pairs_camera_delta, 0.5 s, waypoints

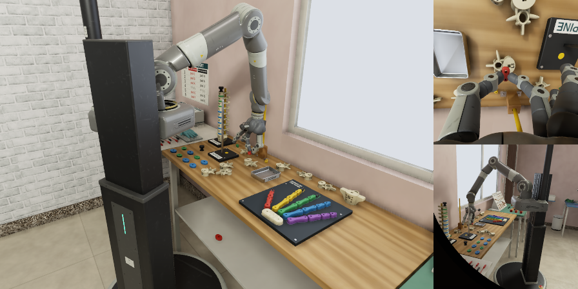R 182 25 1440, -9 91 41, -55 -39 74, 6, tips 0 -16 176, 30 113 166, 0 14 178, -30 113 166. Base. Camera 644, 0 -93 -37

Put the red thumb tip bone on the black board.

position x=+43 y=+85 z=-172 rotation rx=-2.0 ry=-17.2 rz=-4.6 grip=-6 thumb thumb_x=+0 thumb_y=+3 thumb_z=-1 index index_x=+0 index_y=+1 index_z=+0 middle middle_x=+0 middle_y=-5 middle_z=-1 ring ring_x=+0 ring_y=+0 ring_z=+0 | base forward=+0 left=+0 turn_left=+0.0
